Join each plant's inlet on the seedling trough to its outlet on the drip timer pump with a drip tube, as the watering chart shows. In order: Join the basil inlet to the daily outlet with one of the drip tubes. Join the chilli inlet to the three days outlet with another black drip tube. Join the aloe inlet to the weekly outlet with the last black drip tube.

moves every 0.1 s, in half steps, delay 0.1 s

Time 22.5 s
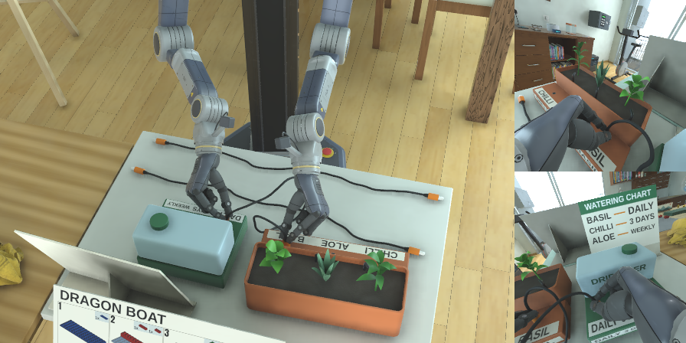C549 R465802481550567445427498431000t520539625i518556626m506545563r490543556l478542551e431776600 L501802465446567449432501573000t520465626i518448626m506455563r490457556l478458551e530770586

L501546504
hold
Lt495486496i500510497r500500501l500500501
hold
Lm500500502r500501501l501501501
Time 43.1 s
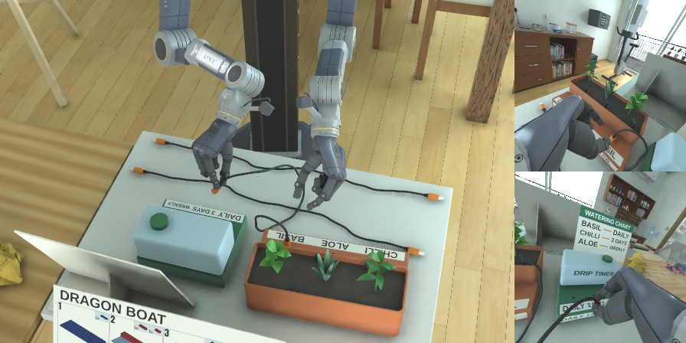C549 R462793496506590457423477441000t515535625i517553626m507545563r490542556l478542551e434775595 L509785477442566452434496575012t515473624i515434626m507457574r490459565l479461559e535776596

R507484464477522464500 L497498502500498497500
R504490464477522464500 L495498504502498496500
R503502465480518468500 L494498502501498494500
R502516470482514474500 L496498501499498496500
R501524479487512480500 L497500502499498496500
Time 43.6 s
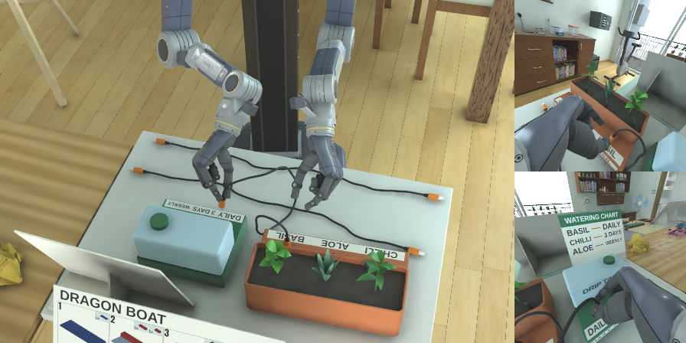C549 R464791485522575438408494460000t515535625i517553626m507545563r490542556l478542551e436773592 L508785477445568452433498574012t515473624i515434626m507457574r490459565l479461559e534776595

R501524489492506486500
R502516496495502494500
L500498503
hold
hold
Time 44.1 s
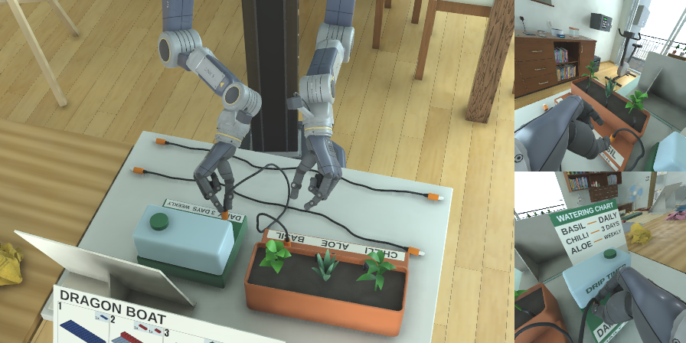C549 R465795482526569433407500464000t515535625i517553626m507545563r490542556l478542551e437773593 L508786477447569451432499573012t515473624i515434626m507457574r490459565l479461559e534776595

R499502506
R499506508
R499512508
R501514507
R501514504
R502512503
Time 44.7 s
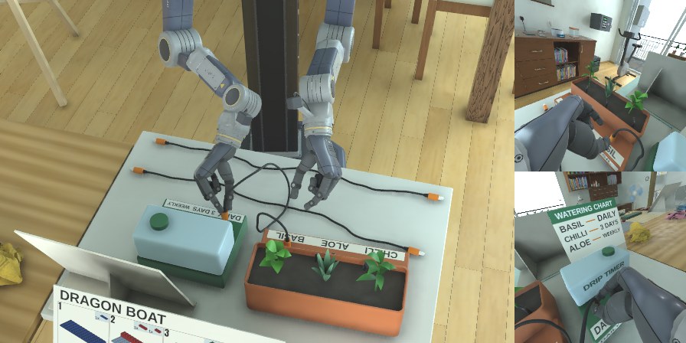C549 R464798484525569433407500465000t515535625i517553626m507545563r490542556l478542551e437774594 L508785477447569451432499573012t515473624i515434626m507457574r490459565l479461559e534776595

R501510502
R500508503
R498504501
R496502498500502500500
R495502494
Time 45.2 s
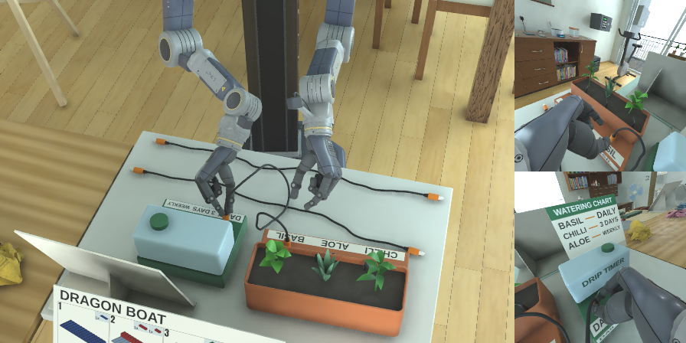C549 R465801484526569433407500464000t515535625i517553626m507545563r490542556l478542551e437774595 L508785477447569451432499573012t515473624i515434626m507457574r490459565l479461559e534776595

R495504494
R498510497e495494491
R498516501
R498520504503500500500
R498524507 L498500501502500499500
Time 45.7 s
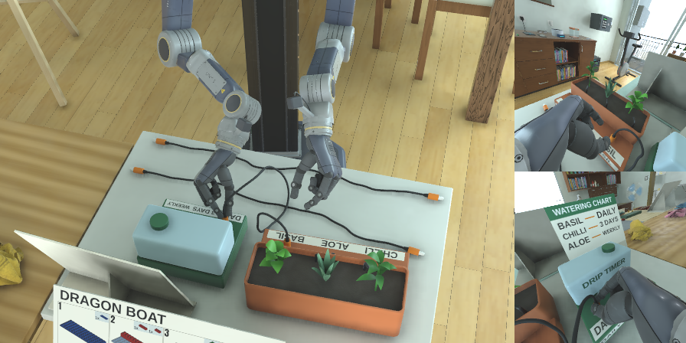C549 R464801482525569432406500465000t516535625i517553626m507545563r490542556l478542551e436773593 L508785477447569451432499573012t515473624i515434626m507457574r490459565l479461559e534775595

hold
R500518503
hold
hold
hold
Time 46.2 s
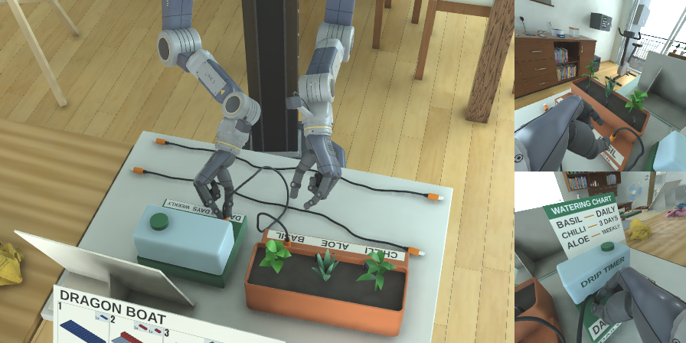C549 R464802483525569432406500465000t517535625i517553626m507545563r490542556l478542551e436774594 L508785477447570451432499573012t515473624i515434626m507457574r490459565l479461559e534775595

R500522503
R501526504
R501532504
R502536506
R502540506
